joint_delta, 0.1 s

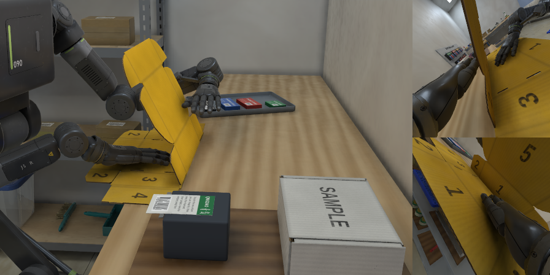R joints 7 24 -33 119 27 -50 -4, 395 -32 772, 25 24 -94, 66 66 35, 31, tips 56 104 74, 27 145 95, 4 155 99, -18 146 96, -40 123 85. L joints 33 15 9 82 77 -100 -68, 500 189 868, 9 -47 -88, -18 86 -47, 29, tips 56 -104 73, 27 -144 97, 4 -153 102, -17 -145 97, -40 -123 85. Torso joints 271. Base. Camera 890 -1153 1302, -25 91 -32, 96 27 1

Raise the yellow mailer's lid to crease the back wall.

R505497497494498478505484t500500500i500496505m498495506r501494506l500500500 L459515487547518517510502t504502501i500500500m500500499r500500500l500500500 B500500500
